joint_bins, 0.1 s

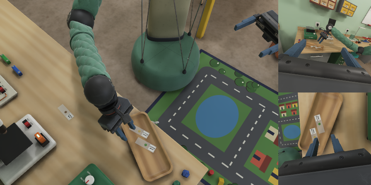R joints 37 27 -22 86 52 -90 147, 906 -282 64, 27 36 -89, 81 -59 1, 39. L joints 21 39 -21 122 -90 41 -31, 702 109 287, 42 -91 -7, -91 -42 3, 110. Torso joints 668. Camera 1218 -260 845, -51 2 -86, 3 100 1

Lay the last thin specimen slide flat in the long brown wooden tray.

124 133 132 133 129 128 129 91 128 128 128 128 128 128 128 255 128
